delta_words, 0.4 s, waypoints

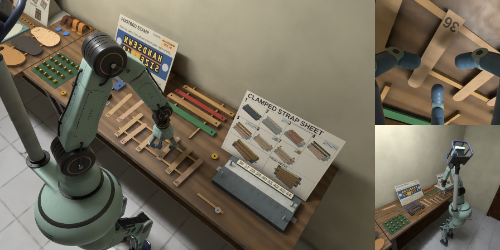R -99 1087 733, 1 100 0, -80 1 60, 48, tips 0 -32 133, 28 16 133, -27 16 133. Base. Camera 1954, 0 79 61, 100 0 0

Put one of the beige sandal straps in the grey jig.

R right 1 down 36 near 1 tipaway 0t500500501i500500500m500500500 B500500500
